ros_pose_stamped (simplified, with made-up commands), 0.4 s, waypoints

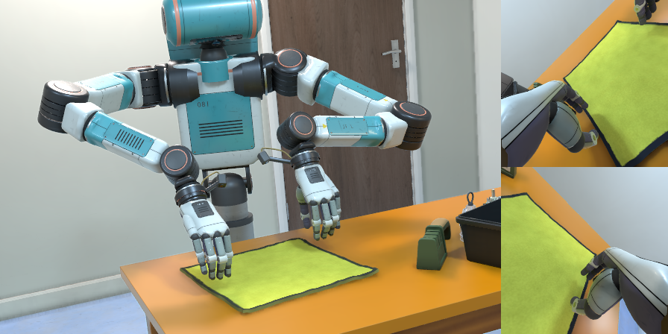R 604 -21 44, 0 0 -100, 90 44 0, 45, tips 15 18 122, 21 78 123, 4 77 123, -13 78 120, -28 80 107. L 444 187 54, -16 -4 -99, -93 -32 16, 45, tips 15 -18 122, 21 -77 123, 4 -77 123, -12 -78 119, -28 -79 107. Camera 1951 50 507, -98 1 -20, 3 99 -10
right_pose: {position: {x: 0.6044, y: -0.0210, z: 0.0437}, orientation: {x: 0.528, y: 0.849, z: 0.000, w: 0.003}}
right_gripper: {position: 0.0448}
right_thumb: {thumb_x: 0.0153, thumb_y: 0.0176, thumb_z: 0.1219}
right_index: {index_x: 0.0207, index_y: 0.0775, index_z: 0.1229}
right_middle: {middle_x: 0.0036, middle_y: 0.0773, middle_z: 0.1228}
right_ring: {ring_x: -0.0128, ring_y: 0.0782, ring_z: 0.1195}
right_little: {little_x: -0.0276, little_y: 0.0795, little_z: 0.1069}
left_pose: {position: {x: 0.4440, y: 0.1866, z: 0.0543}, orientation: {x: 0.810, y: -0.580, z: -0.055, w: 0.061}}
left_gripper: {position: 0.0447}
left_thumb: {thumb_x: 0.0148, thumb_y: -0.0177, thumb_z: 0.1218}
left_index: {index_x: 0.0208, index_y: -0.0774, index_z: 0.1229}
left_middle: {middle_x: 0.0041, middle_y: -0.0773, middle_z: 0.1226}
left_ring: {ring_x: -0.0124, ring_y: -0.0779, ring_z: 0.1190}
left_little: {little_x: -0.0279, little_y: -0.0795, little_z: 0.1069}

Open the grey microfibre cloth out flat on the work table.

right_pose: {position: {x: 0.6049, y: -0.0210, z: 0.0409}, orientation: {x: 0.528, y: 0.849, z: 0.000, w: 0.003}}
right_gripper: {position: 0.0447}
right_thumb: {thumb_x: 0.0152, thumb_y: 0.0177, thumb_z: 0.1219}
right_index: {index_x: 0.0209, index_y: 0.0783, index_z: 0.1230}
right_middle: {middle_x: 0.0036, middle_y: 0.0772, middle_z: 0.1228}
right_little: {little_x: -0.0276, little_y: 0.0797, little_z: 0.1070}
left_pose: {position: {x: 0.4995, y: 0.2018, z: 0.0419}, orientation: {x: 0.847, y: -0.532, z: -0.001, w: 0.000}}
left_thumb: {thumb_x: 0.0149, thumb_y: -0.0172, thumb_z: 0.1220}
left_little: {little_x: -0.0285, little_y: -0.0790, little_z: 0.1070}
